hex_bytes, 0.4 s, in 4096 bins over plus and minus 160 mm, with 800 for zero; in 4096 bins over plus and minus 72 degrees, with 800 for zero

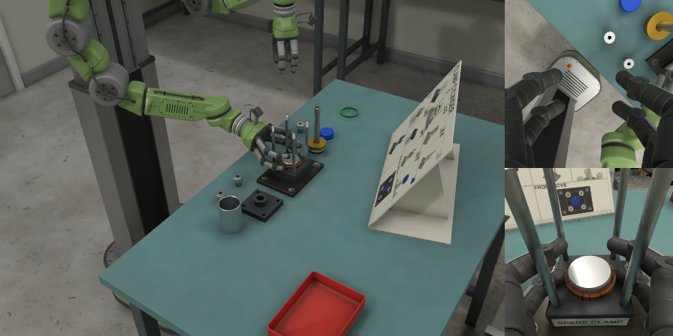R 56 867 1183, 78 24 -58, -59 0 -81, 38, tips 19 -28 146, 18 26 146, -18 36 147, -18 -34 147. L 57 719 1431, 0 100 0, 14 0 -99, 52, tips 18 34 146, 18 -34 147, -18 -34 146, -18 34 146. Base. Camera 935, -3 61 79, 100 5 0

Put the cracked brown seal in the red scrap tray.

8B08077D18008008009F88008008008008008008007C87F880081F7F880480280280080080094F800800800800800800800800800800800800800800800
